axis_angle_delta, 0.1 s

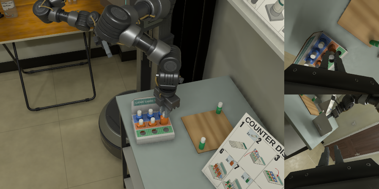R 306 179 1042, 27 93 -26, 35 16 92, 17. L 281 563 961, 0 0 -100, 2 100 0, 17. Base. Camera 897 1197 1964, -43 -55 -71, -80 60 2

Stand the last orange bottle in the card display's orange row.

right position: 0.0 0.2 0.0; rotation: -1.00 -0.01 0.03 0.2
left position: -0.1 0.2 -0.6; rotation: -0.79 0.60 -0.12 0.1; gripper: 1.3
base: 0.0 0.0 0.0
